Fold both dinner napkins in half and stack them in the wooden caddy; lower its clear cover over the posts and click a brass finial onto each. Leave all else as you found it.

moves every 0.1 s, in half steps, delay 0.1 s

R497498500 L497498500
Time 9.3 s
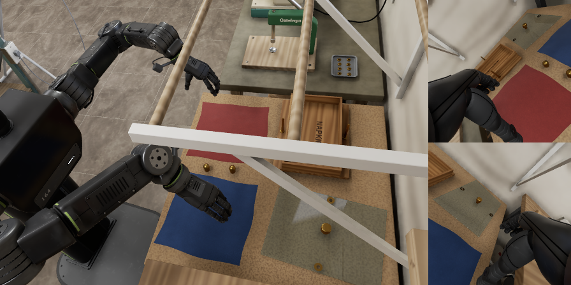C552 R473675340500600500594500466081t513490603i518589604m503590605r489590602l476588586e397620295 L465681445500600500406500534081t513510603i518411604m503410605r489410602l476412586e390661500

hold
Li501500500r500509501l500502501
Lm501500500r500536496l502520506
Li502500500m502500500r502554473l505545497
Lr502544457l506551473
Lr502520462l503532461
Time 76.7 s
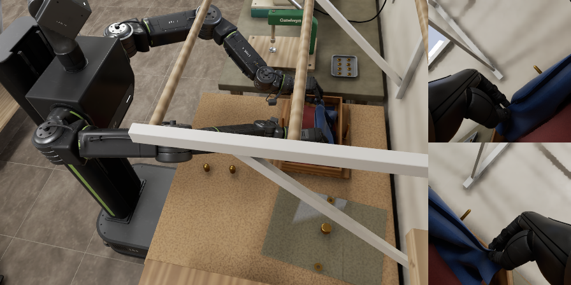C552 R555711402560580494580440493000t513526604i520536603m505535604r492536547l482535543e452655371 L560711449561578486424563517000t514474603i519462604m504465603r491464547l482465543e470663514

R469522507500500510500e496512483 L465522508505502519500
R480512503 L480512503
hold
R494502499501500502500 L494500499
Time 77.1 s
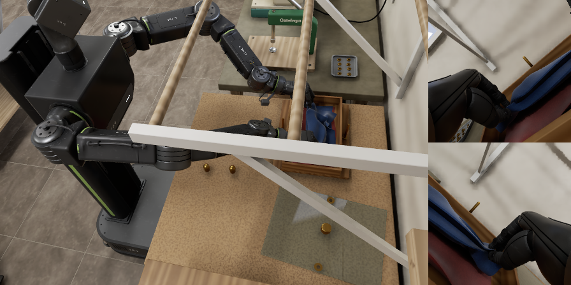C552 R550715403556583494582444493000t513526604i520536603m505535604r492536547l482535543e452655369 L555715450554583487419556519000t514474603i519462604m504465603r491464547l482465543e469661516

L497498500501500502500
L497498500
hold
hold
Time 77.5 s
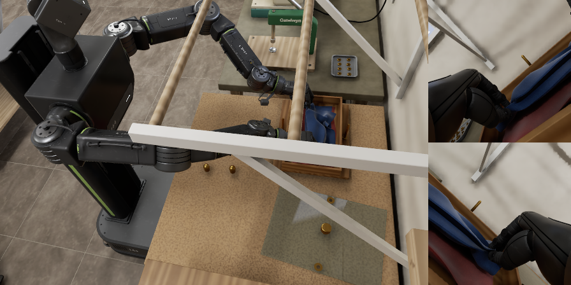C552 R550716404555583495583444493000t513526604i520536603m505535604r492536547l482535543e452656369 L555715450553584487418554519000t514474603i519462604m504465603r491464547l482465543e469661516

hold
Rt501509497i499501500m500501499r500500501l500500501 Lt500492498i500502499m501500499r500500501l500501501
Rt500498500i502514503m501515502r500497503l500499502 Lt499502500i503488502m502486502l501502502
Rt499487501i501527503m501528502r500498505l500499504 Lt499511501i503473503m501474502r501503505l501503505
Rt499483501i500527501m500528501r500499507l500499504 Lt499515501i501472502m501472502r500502504l500501504
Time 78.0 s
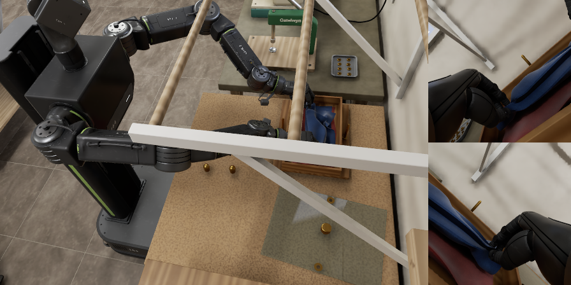C552 R550716404555583495583444493013t513524604i521548606m507549606r492534550l482534545e452656369 L555715450553584487418554519012t513476604i521451606m505453605r491465549l482467545e469661516

Rm499519500l500499503 Li499483499m500481500r500501503
Ri499510499 Lt500506500i498494498r500500502l500500501
Rr500500502l500500501 Li499498499l501501502
Ri500502500l500500501 Lr500500502
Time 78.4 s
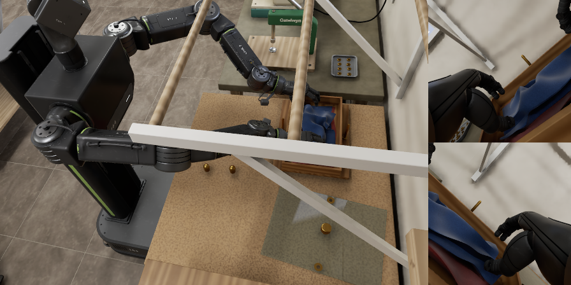C552 R550716404555583495583444493045t512510604i520568605m506568606r492534555l482533548e452656369 L555715450553584487418554519042t513488604i520434605m505434605r492466553l482468549e469661516

Rl500500501 Lr500500502
Rl501499502
Lr500500502l500499501
hold
R499486498 L499486498
R500468497 L502468499
R502440496e498478481 L503440497
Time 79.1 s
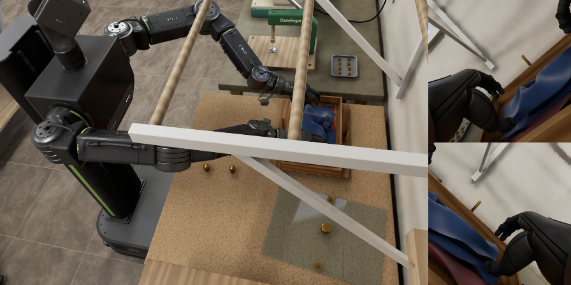C552 R550715404555583495583444493045t512510604i520568605m506568606r492534556l482533550e452655368 L555714450553584487418554519042t513489604i520433605m505434605r492466556l482467550e469660516

R503414497 L503416497
R495396497501500502500 L502396499500498503500
R485388497501498504500 L503388503499494506500
R452406495500496513500 L502404509500488513500e501432494
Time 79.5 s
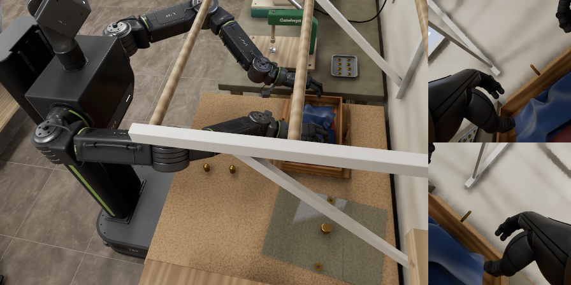C552 R551702403555583495583445492045t512510604i520568605m506568606r492534556l482533550e451646364 L556701450552584488418554519042t513488604i520433605m505434605r492466556l482467550e469652518

R416434491500496523500e469430433 L501434517500480523500e502436486
R385464487502494532500 L500464523501474530500
R368484486502492537500 L500486526500470536500
R361496486503492539500 L500496528499468537500
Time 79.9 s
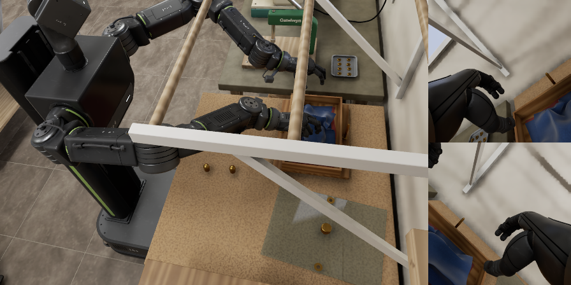C552 R537692402545589496589455494045t512510604i520568605m506568606r492534556l482533550e445635353 L556691453543590492410543509042t513488604i520433605m505434605r492466556l482467550e469643516

R356502487501492540500 L499502531500466538500
R355506488503492542500 L499504531500466538500
R356508487501492543500 L499504531500466538500
R359508488503492542500 L499504531502468537500
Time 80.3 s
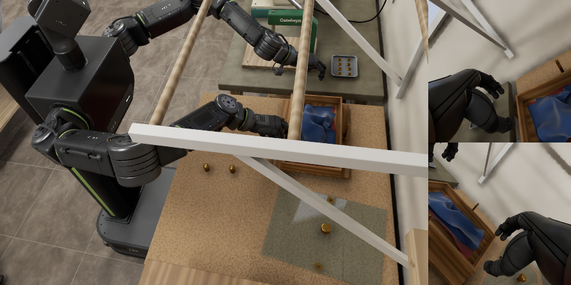C552 R515692400526597499597474498045t512510604i520568605m506568606r492534556l482533550e437627342 L556692459523597498403523491042t513488604i520433605m505434605r492466556l482467550e471640511

R363508487501492540500 L499504531500470536500
R383506489502494534500e460472466 L500504526501474530500
R408504491501494527500 L499502518500480523500
R439502495501496520500 L497502513501486514500
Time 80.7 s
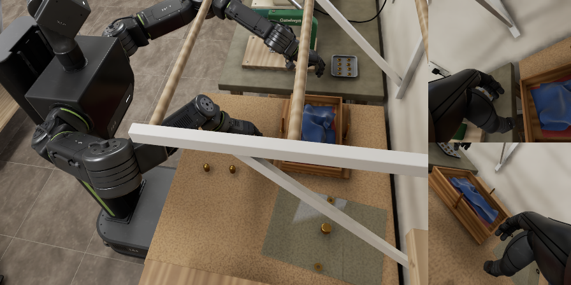C552 R494693398507600500600493502045t512510604i520568605m506568606r492534556l482533550e430622336 L556693464505600500403505475042t513488604i520433605m505434605r492466556l482467550e472640506

hold
hold
hold
R497500500 L498498501500500500500
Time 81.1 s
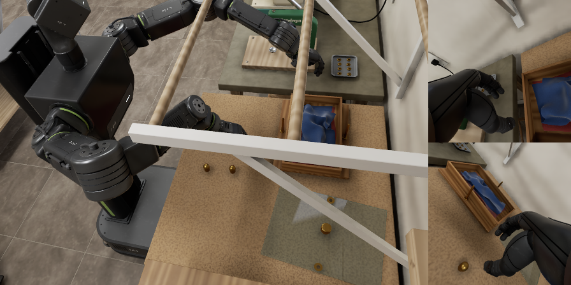C552 R488693397500600500600500503045t512510604i520568605m506568606r492534556l482533550e429621335 L555694465500600501404500471042t513488604i520433605m505434605r492466556l482467550e473640505

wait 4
R498500501
hold
hold
hold
R510500502499500496500t500504500i500496500m500495500 L498500494500504497500t500496500i500504500m500504500
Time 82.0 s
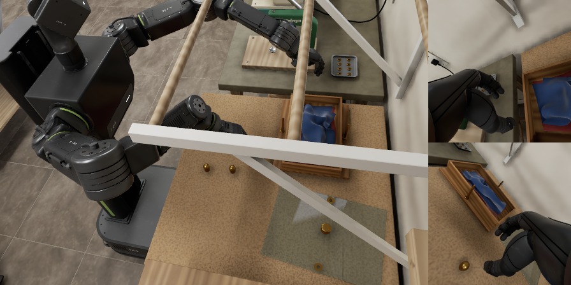C552 R488694397500600500600500503045t512510604i520568605m506568606r492534556l482533550e429621335 L555694465500600500404500471042t513488604i520433605m505434605r492466556l482467550e473640505

R527502504501500492500t500510500i500490500m500490500 L500500490499510493500t500490500i500509500m500509500
R553504506500500484500t500507500i500493500m500494499 L502504483498520488500t500497500i500501500m500501500e498500507
R577506510501502479500t500506500i500498500r500500499 L504506476497528484500t500492499i500503499m500503499r500500498l500500499
R594508512500502474500t500500501i500498500m500497500 L505508471497536480500t500498500i500504500m500504500r500500499l501500500
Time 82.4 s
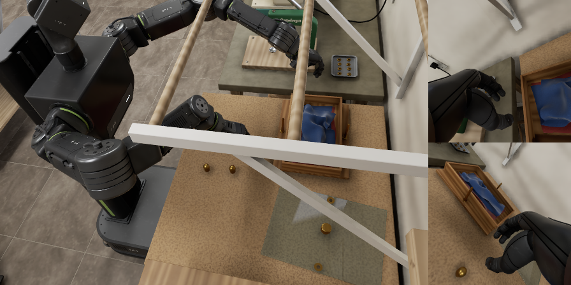C552 R494694398505600500600495503030t512518604i520560605m506560605r492534556l482533550e432623337 L556694463504600500403504477032t513483604i520438605m505438605r492466556l482467550e472640506

R607510514499502470500t500503500i500495500m500496500 L505508468497540477500t500497500i500504500m500504500r500501500
R611510513501500469500t500504500m500496500 L506510467497542474500t500498501i500504501m500504501r500500501
R614510514501500466500t500506499 L506510467497542474500t500499500i500501500m500501500
R614510514501500466500t501511498i499496499m500496499r500500498l500501498e544550545 L505510465497542474500t500493498i500504499m500504499r500499499l500500499
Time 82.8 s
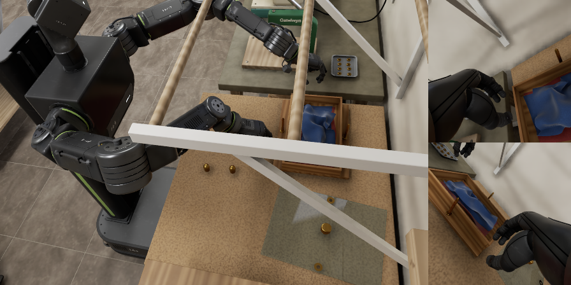C552 R511696401519598500598481502023t513521605i520556605m506557605r492534555l482533550e439630343 L558696458516599497401516499024t513479605i520443606m505443605r492466555l483467550e471643510

R614510514501502466500t500501500i500499500m500499500r500500501l500501500 L506510467497542474500t500499500i500501500m500501500r499500500l499500500
R615512515501502466500t500504499i500497499m500497499r499500500 L505510468496542475500t500495499i500503499m500503499r500500499l500500499
R615512515501502466500t500496501i500502500m500501501r500500501l500500501 L506512467497542477500t500502501i500500501m500499500r500500501l500500501
R612520512501500469500t500497501 L512518467497540477500
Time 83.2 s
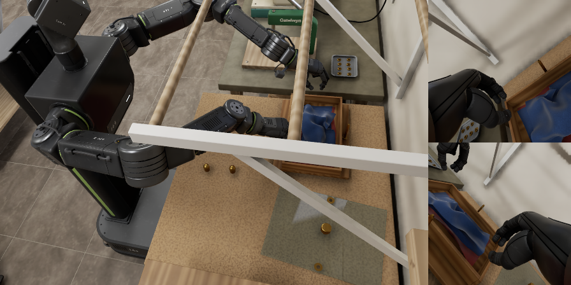C552 R531697403536593501593464502015t513526604i520553605m506554604r491534555l482533550e446638351 L560698453528595490407530521017t513475604i520445605m505445605r492466555l482467550e471646512

R608528510500500472500 L519528467498534478500m500499501
R595546506501500479500 L529544466497526484500
R581558502 L539558469
R561560500 L537558473
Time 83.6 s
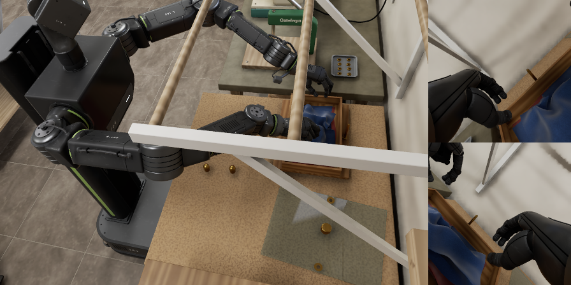C552 R548703405548588501588452502020t513523605i520556605m506555605r492534555l482533550e451651362 L564703447536592484416539537020t513477604i520445606m505444605r492466556l482467551e473652508

R543550499 L532548479500502497500e517526435
R524530498499502496500 L518530488
L508512494
hold
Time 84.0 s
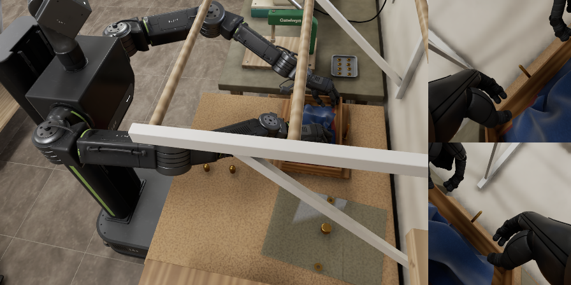C552 R556710405549587501587450501020t513523605i520556605m506555605r492534555l482533550e452658369 L569711444536592483417540539020t513477604i520445606m505444605r492466556l482467551e475655500

hold
hold
hold
hold
hold
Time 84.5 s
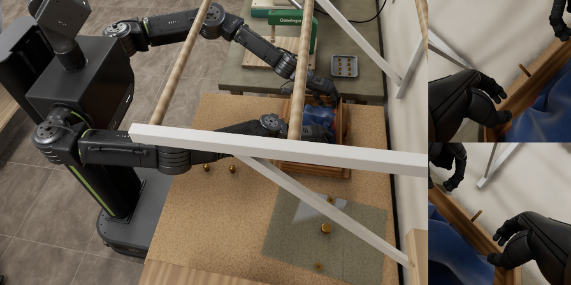C552 R556711405550586500586450501020t513523605i520556605m506555605r492534555l482533550e452658370 L570711444537591483417540539020t513477604i520445606m505444605r492466556l482467551e475655500

L493500498
hold
hold
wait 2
R496510498 L496510498
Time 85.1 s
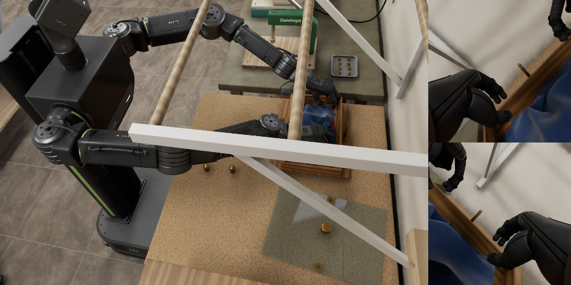C552 R556711405550586500586450501020t513523605i520556605m506555605r492534555l482533550e452658370 L570711444537591483417540539020t513477604i520445606m505444605r492466556l482467551e475656500

R495522497 L496522498
R493534498 L496534498
R493540498500498500500 L497538500
R494540499 L497540500
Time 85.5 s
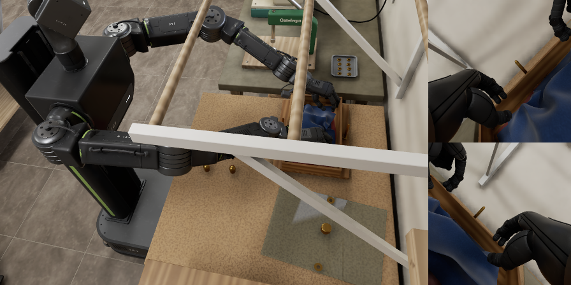C552 R556715405550586500586450501020t513523605i520556605m506555605r492534555l482533550e452662370 L570716444536592483417540539020t513477604i520445606m505444605r492466556l482467551e475659499

R494538499e493540511 L496536498
R493528498 L494530499
R490522498 L494522502
R485512494502502499500 L492512509499496498500
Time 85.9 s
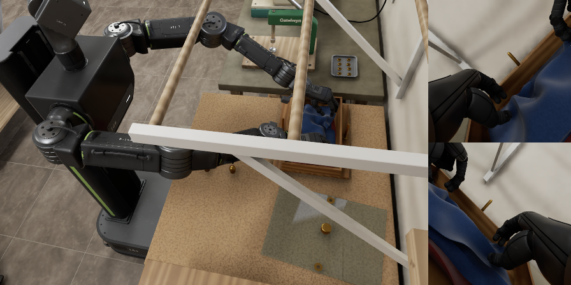C552 R555721405550587501587450502020t513523605i520556605m506555605r492534555l482533550e451666371 L570721444536592483417540539020t513477604i520445606m505444605r492466556l482467551e475663498

R479504493502504499500e501492489 L491504515499494498500
R474500493e500474484 L489500519500492500500
R471498493500504500500e503466487 L489498519500494500500
R471500493e504466492 L491500520500492500500
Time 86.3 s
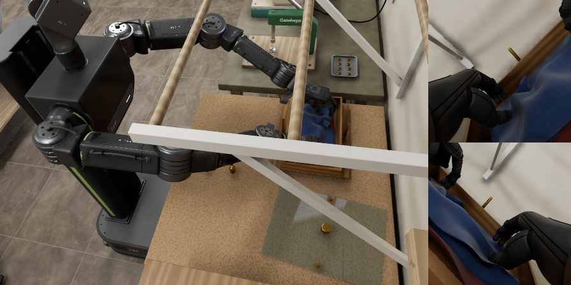C552 R553722405551586500586449500019t513524605i520556605m506555605r492534555l482533550e451665369 L569722446537591484416541536020t513477604i520445606m505444605r492466556l482467551e474665501

R472500491500504503500e502470493 L489500519
Rt499498500 L493498513
R488500494 L493498508502498499500
hold
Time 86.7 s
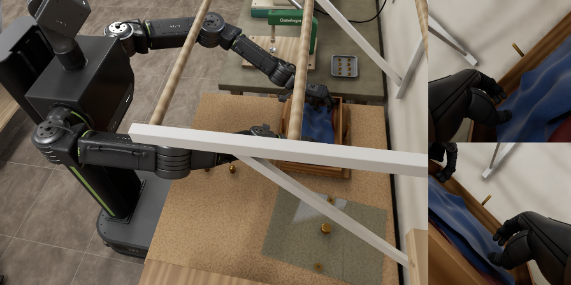C552 R549722404550587499587450499019t513524604i520556605m506555605r492534555l482533550e451659367 L568722450538591485415541533019t513476604i520445606m505444605r492466556l482467551e473666504

R496500498500500500500t499498500
Rt499497500 Lt499501501
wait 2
Lt499502500
R497498497
R497488497t499497501 L499488498
R497472497e500494490 L499474498t499502500
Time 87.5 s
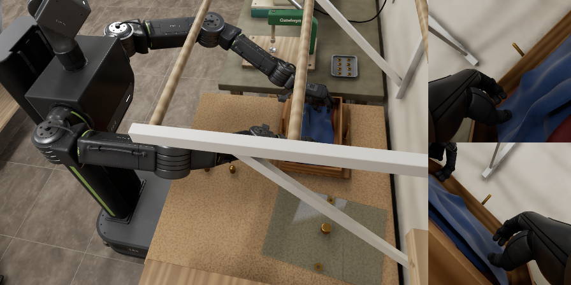C552 R549722403550587499587450499020t513523604i520556605m506555605r492534555l482533550e451659366 L568722450538591485415541533019t513476605i520445606m505444605r492466556l482467551e473666504

R499452498e496484483 L499452498
R497432500t500501500e498468481 L496432498t500500499
R494412499 L493412501500498500500t500499500
R487396500t501502500 L490394500
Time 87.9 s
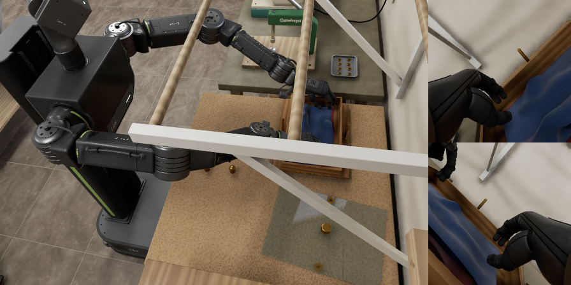C552 R549714403550587499587450499022t512521605i520556605m506555605r492534555l482533550e451654363 L568714450538591485415541533021t512478604i520445606m505444605r492466556l482467551e473661507

R468394498501500504500 L487394506499492506500
R442404495500498513500e477422449 L486404511500484510500e498432510
R414430492501498520500 L484430515501476517500
R394458490501498527500 L486456521502468522500
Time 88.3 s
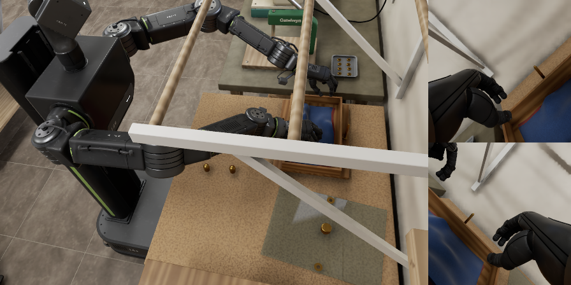C552 R544698403547588499588453499021t513523605i520556605m506555605r492534555l482533550e448641356 L567699451536592487412538528020t512477605i520445606m505444605r492466556l482467551e472650510

R382478487501498530500 L486478524502464524500
R378490488501496533500 L487490526500462526500
R376494487499496534500 L489492524500462526500
R375496488499496534500 L489492524503462526500
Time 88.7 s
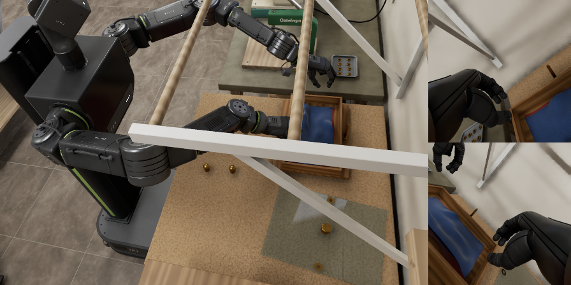C552 R525694401533594500594467500020t513523605i520556605m506555605r492534555l482533550e441632346 L564695455525596493404526510020t512477605i520445606m505444605r492466556l482467551e473646508

R373496486499498534500 L490492526503462526500
R375496488499498534500 L489494527503460526500
R378498488501498533500e458460467 L490494526502462524500
R386498489499496531500 L489494524502464524500
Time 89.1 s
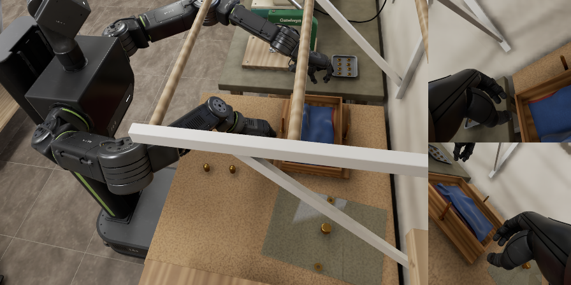C552 R505694399516599500599484501020t513523605i520556605m506555605r492534555l482533550e434625339 L563694460512599498401512489020t512477605i520445606m505444605r492466556l482467551e474645504

R403498491500498528500 L491494520502470519500
R424498492500498523500 L493496516503476516500
R451498493 L495496509
R473500496 L497498505501492504500
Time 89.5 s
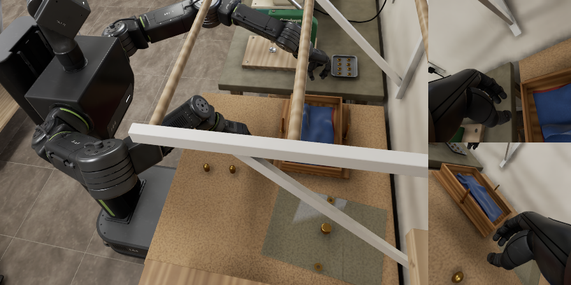C552 R490694397503600500600497503020t513523605i520556605m506555605r492534555l482533550e429621335 L561694463501600499404501473020t512477605i520445606m505444605r492466556l482467551e475644500

R489500499
R494500499500500503500
hold
L497498500500500500500
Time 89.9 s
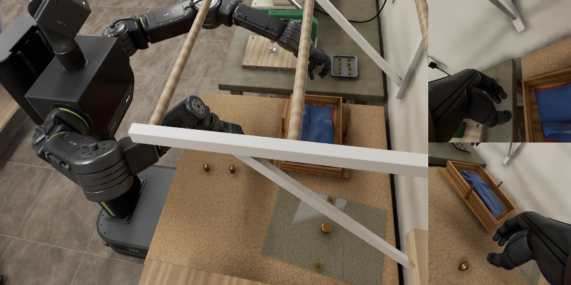C552 R488694397500600500600500503020t513523605i520556605m506555605r492534555l482533550e429621335 L561694463500600500404500471020t512477605i520445606m505444605r492466556l482467551e475644499

hold
B500500499
B500501493
B500501483
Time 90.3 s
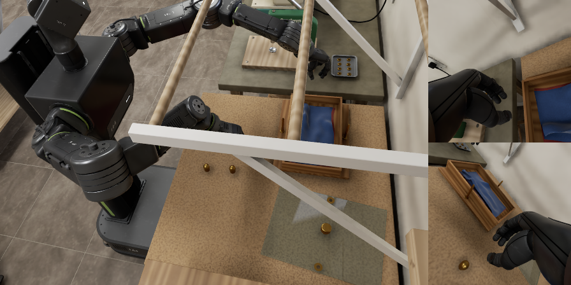C552 R488694397500600500600500503020t513523605i520556605m506555605r492534555l482533550e429621335 L561694463500600500404500471020t512477605i520445606m505444605r492466556l482467551e475644499

B499502472
B499503462
R497498500 B499504452
B499505444
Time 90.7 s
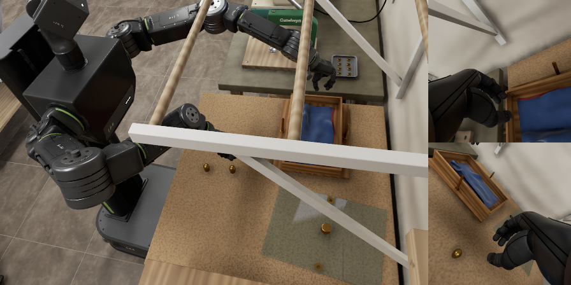C552 R482694385500600500600500491020t513523605i520556605m506555605r492534555l482533550e417621330 L563694442500600500402500482020t512477605i520445606m505444605r492466556l482467551e482644488

B498505436
B498506430
B499506425
B499506422
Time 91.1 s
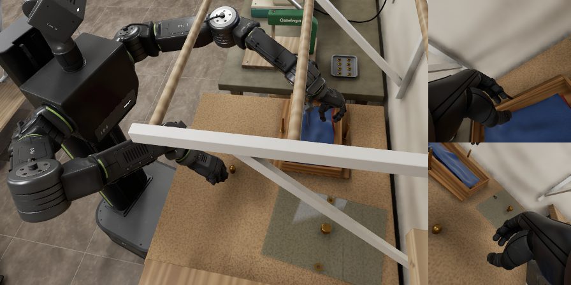C552 R470694366500600500596500471020t513523605i520556605m506555605r492534555l482533550e394621325 L560694405500600500400500503020t512477605i520445606m505444605r492466556l482467551e490644467

B498506421
B498507420
B498507421
B499506424
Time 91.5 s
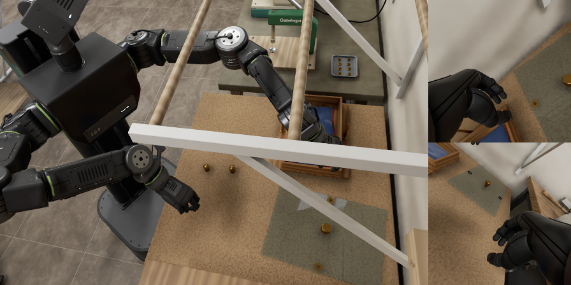C552 R453694349500600500587500451020t513523605i520556605m506555605r492534555l482533550e374621325 L550694369500600500403500524020t512477605i520445606m505444605r492466556l482467551e494644447

B499506429
B499505434
B498505441
B499504449
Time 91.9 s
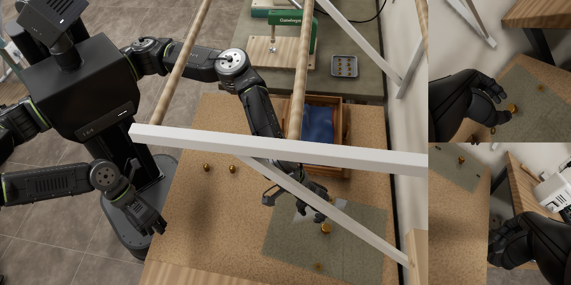C552 R433694336500600500575500434020t513523605i520556605m506555605r492534555l482533550e350621330 L532694335500600500410500544020t512477605i520445606m505444605r492466556l482467551e493644423

B499503458
B499502468
B499502479
B500501490
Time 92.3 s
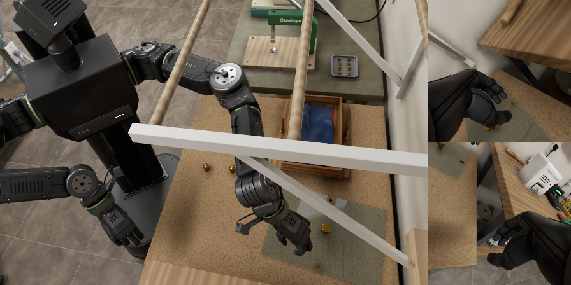C552 R421694331500600500567500426020t513523605i520556605m506555605r492534555l482533550e335621336 L519694318500600500416500554020t512477605i520445606m505444605r492466556l482467551e490644407

hold
hold
hold
hold
L508504509500498500500t500503500i500497500m500497500
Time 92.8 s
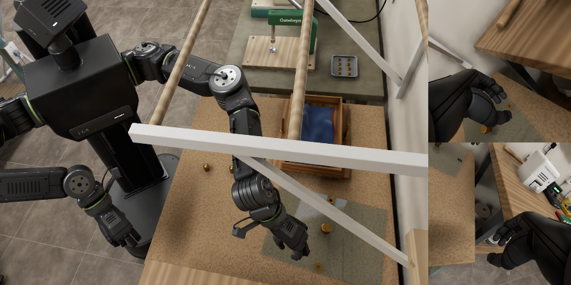C552 R420694331500600500567500425020t513523605i520556605m506555605r492534555l482533550e335621336 L518694317500600500416500554020t512477605i520445606m505444605r492466556l482467551e490644407

L521512519500494500500t500508500i500491500m500491500
L540524534500490500500t500511500i500489500m500489500
L560534549500486500500m500492500
L574544561500482500500
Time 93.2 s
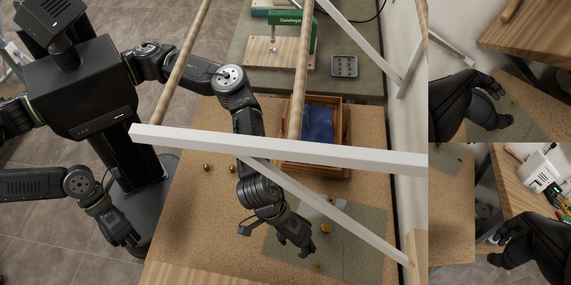C552 R420694331500600500567500425020t513523605i520556605m506555605r492534555l482533550e335621336 L524697322500600500414500551040t512487605i520434606m505434606r492466556l482467551e492646409

L585550568500480500500
L585554568500482500500
L584556566500484500500e517526527
L576558562
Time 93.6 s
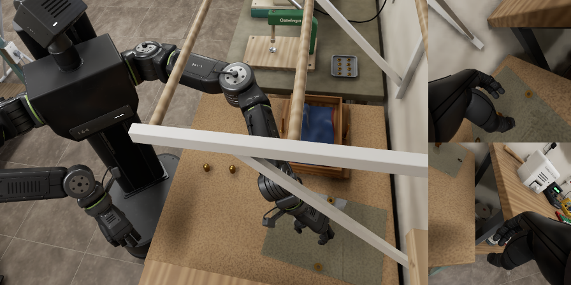C552 R420694331500600500567500425020t513523605i520556605m506555605r492534555l482533550e335621336 L536705331499600500410500543042t512488605i520433606m505433606r492466556l482467551e496649414

L568556556
L554546544
L540534534
L522520521
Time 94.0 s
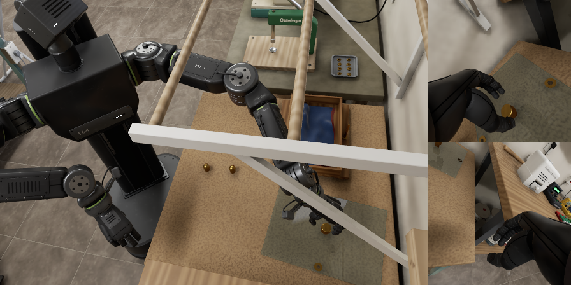C552 R421694331500600500567500425020t513523605i520556605m506555605r492534555l482533550e335621336 L547714340499600500408499540042t512488605i520433606m505433606r492466556l482467551e498654419

hold
L502502506
hold
hold
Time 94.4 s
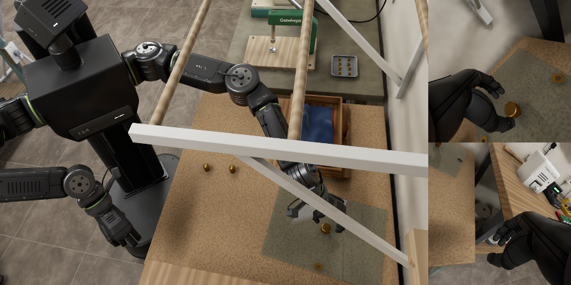C552 R420694331500600500567500425020t513523605i520556605m506555605r492534555l482533550e335621336 L549715341499600500408500540042t512488605i520433606m505433606r492466556l482467551e499655420

hold
hold
hold
L497496500
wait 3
L497510500
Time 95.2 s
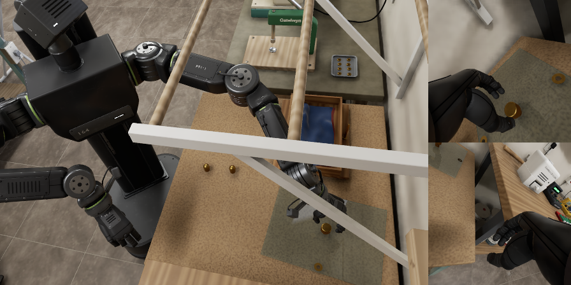C552 R420694331500600500567500425020t513523605i520556605m506555605r492534555l482533550e335621336 L549715341500600500408500540042t512488605i520433606m505433606r492466556l482467551e499655419

L494524499500498497500
L494536499
L496540501
L497540500
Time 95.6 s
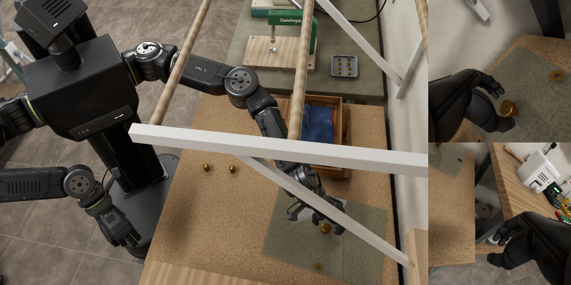C552 R420694331500600500567500425020t513523605i520556605m506555605r492534555l482533550e335621336 L549720341501600500408500539042t512488605i520433606m505433606r492466556l482467551e498658418

L497538503
L498526501
hold
hold
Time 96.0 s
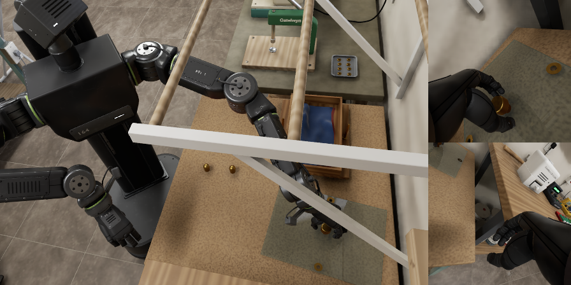C552 R420694331500600500567500425020t513523605i520556605m506555605r492534555l482533550e335621336 L549726341501600500408500539042t512488605i520433606m505433606r492466556l482467551e497660417

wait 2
Lt500493500i500506500m500505500
hold
Li500506500m500506500
Lt500495500i500507500m500506500
